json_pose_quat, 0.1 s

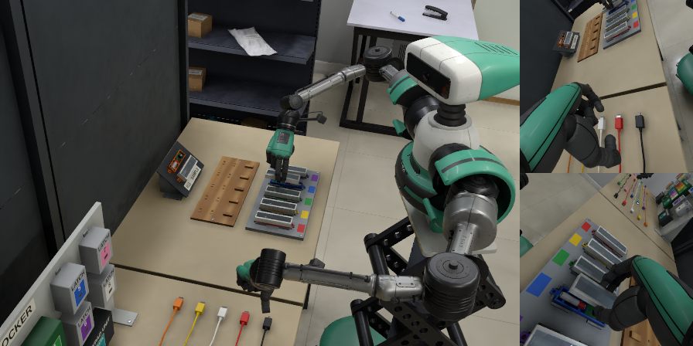R 401 -257 901, 2 4 -100, 27 96 4, 26, tips 14 26 124, 23 68 126, 6 68 125, -10 43 56, -22 42 51. L 491 311 959, 0 0 -100, -17 98 0, 25, tips 16 -19 106, 16 -74 108, 7 -44 74, -10 -40 66, -21 -39 59. Base. Camera 578 1225 1946, -6 -82 -57, -100 3 6
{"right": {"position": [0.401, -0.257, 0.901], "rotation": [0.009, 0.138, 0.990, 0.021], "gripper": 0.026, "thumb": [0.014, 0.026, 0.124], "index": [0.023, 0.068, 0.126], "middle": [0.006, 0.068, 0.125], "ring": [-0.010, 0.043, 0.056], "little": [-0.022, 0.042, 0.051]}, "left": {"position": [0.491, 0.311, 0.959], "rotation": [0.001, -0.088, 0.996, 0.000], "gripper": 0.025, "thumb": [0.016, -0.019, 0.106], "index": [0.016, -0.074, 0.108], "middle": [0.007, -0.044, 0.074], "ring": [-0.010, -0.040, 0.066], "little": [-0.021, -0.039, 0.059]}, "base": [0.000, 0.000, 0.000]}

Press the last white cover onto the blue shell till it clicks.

{"right": {"position": [0.388, -0.269, 0.895], "rotation": [0.007, 0.135, 0.991, 0.021], "gripper": 0.011, "thumb": [0.015, 0.038, 0.121], "index": [0.023, 0.063, 0.125], "middle": [0.006, 0.062, 0.124]}, "left": {"thumb": [0.016, -0.019, 0.107]}}
